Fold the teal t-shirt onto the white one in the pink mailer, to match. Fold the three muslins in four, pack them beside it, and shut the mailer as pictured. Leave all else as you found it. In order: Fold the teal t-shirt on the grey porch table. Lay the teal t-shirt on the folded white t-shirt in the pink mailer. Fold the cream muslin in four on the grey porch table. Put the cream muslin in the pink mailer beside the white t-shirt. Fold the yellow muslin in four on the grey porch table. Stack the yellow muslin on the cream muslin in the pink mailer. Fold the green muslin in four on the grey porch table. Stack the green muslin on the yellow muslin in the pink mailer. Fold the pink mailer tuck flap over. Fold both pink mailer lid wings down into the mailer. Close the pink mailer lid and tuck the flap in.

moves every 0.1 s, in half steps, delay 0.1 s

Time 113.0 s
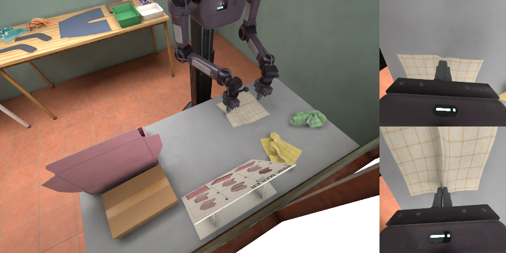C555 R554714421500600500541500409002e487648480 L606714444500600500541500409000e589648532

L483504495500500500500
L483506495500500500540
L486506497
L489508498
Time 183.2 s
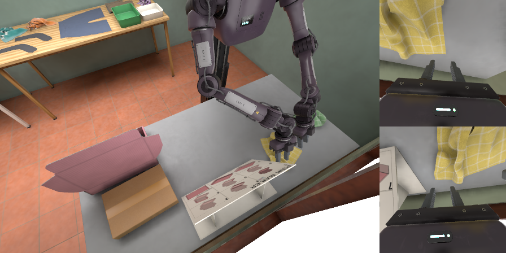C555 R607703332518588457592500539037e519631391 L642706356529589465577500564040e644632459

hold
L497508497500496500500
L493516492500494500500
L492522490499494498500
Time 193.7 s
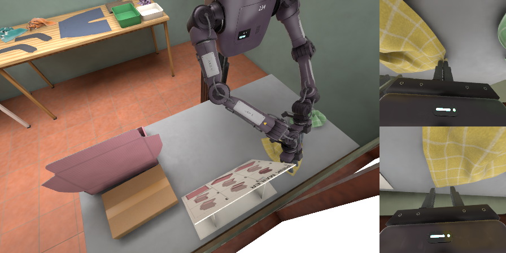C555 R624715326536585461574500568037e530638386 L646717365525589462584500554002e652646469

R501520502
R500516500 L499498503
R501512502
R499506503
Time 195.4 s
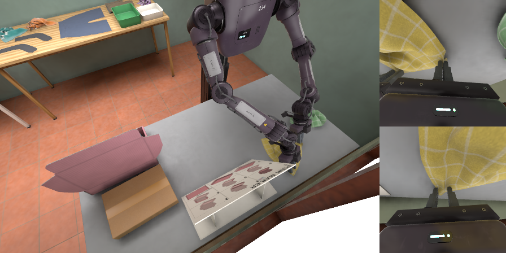C555 R625719326536585461573500568023e533638387 L646717365525589462584500554002e652646469

hold
R496502501500500500496
R496502499
hold
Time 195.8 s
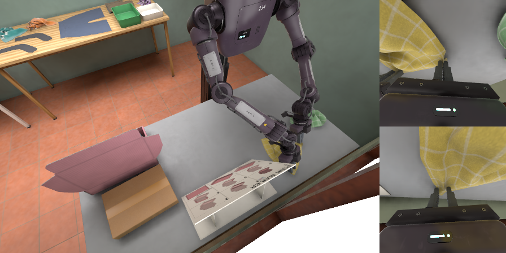C555 R625719326536585461573500568019e533638387 L646717365525589462584500554002e652646469

hold
R496502501500500500495
hold
R496502499
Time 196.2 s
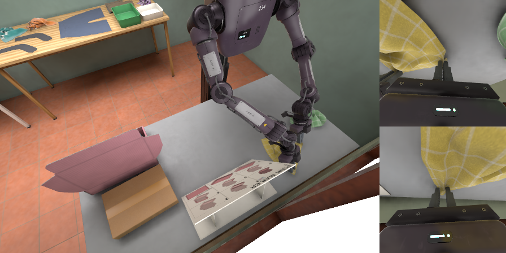C555 R625719326536585461573500568014e532638387 L646717365524589462584500554002e652646469

R496502499502500499496
hold
hold
R496502499501500502497
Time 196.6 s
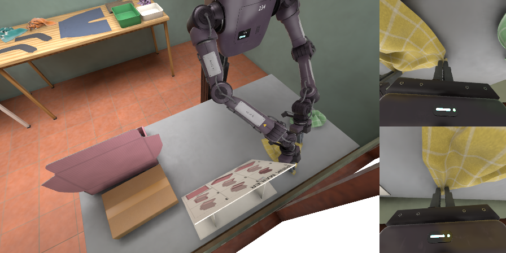C555 R625719326537585462573499568010e532638387 L646717365524589462584500554002e652646469

R494502500499500503497
hold
R493502498500502500500
hold
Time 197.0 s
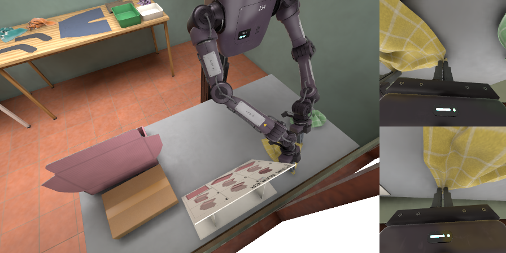C555 R624719326536585461573500568005e532638387 L646717365524589462584500554002e652646469

R494502500500500500495
hold
R495502498
hold
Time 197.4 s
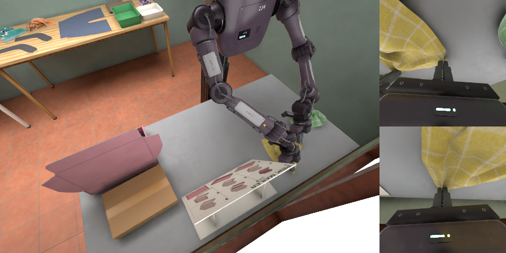C555 R624719326537585462573499568002e532638387 L646717365524589462584500554002e652646469

R493502498
L501500502
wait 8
R486488507499504503500 L498488505
R476474517499506503500 L497474510499500498500
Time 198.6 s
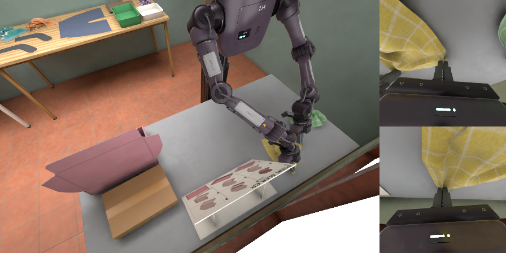C555 R624719326537585462573499569002e532638387 L646717365524589462584500554002e652646469

R472460523500508500500 L496466512497500497500
R470454528499508498500 L494462513
R469450531498510501500 L493456511497500499500
R467448531498510501500 L493454511497500497500
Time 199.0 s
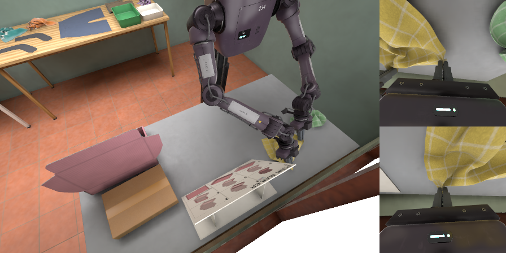C555 R620712331535585460576499565002e522642387 L645710367525588460584500554002e653646472

R469446531498510501500e458506502 L492454514497502497500
R469446531497508499500 L492454514497502497500
R470446530497508499500 L492452514497502497500e500502506
R470448530497508499500 L490452514497502497500
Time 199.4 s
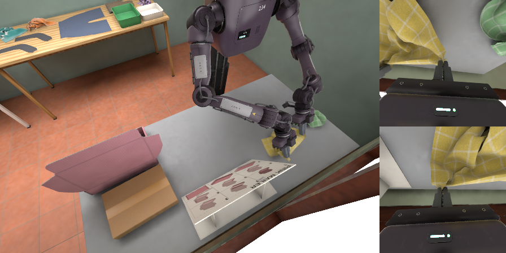C555 R613700338533584457580500560002e512644388 L644700369526587457585500553002e653647476

R469444531497508499500 L490446514495502498500
R469440532497510499500 L488444515495502498500
R467438533496510499500 L487442517494502496500
R468440535496508499500 L487440516494502494500
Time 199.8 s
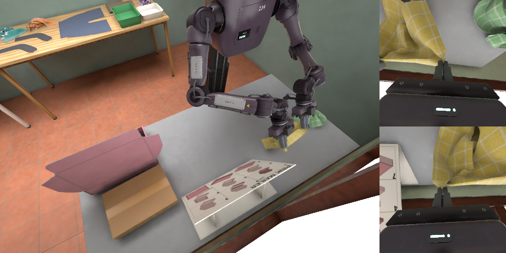C555 R607688345532583453584499555002e506647393 L641688372527584454586501551002e652649478

R469442532496508499500 L488442515494504496500
R470444530496508499500 L488446515494504496500
R475450526496508499500 L488450515494502496500
R478456521496508499500 L490456512496502495500
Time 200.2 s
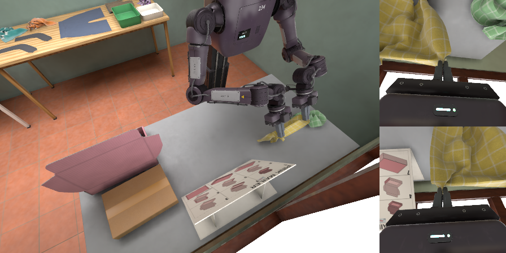C555 R601675352531581450586499551002e506654402 L638676375527581448588501548002e644654479

R481466518496506499500 L493466509497502497500
R483476512 L496474508497500497500
R489486506 L499486504
hold
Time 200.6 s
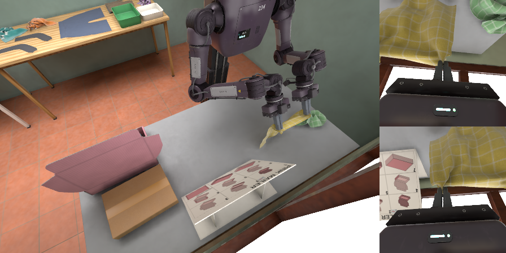C555 R598668356530579447588499547002e509657410 L636668377528579445589501546002e634658479

hold
hold
L501498502
hold
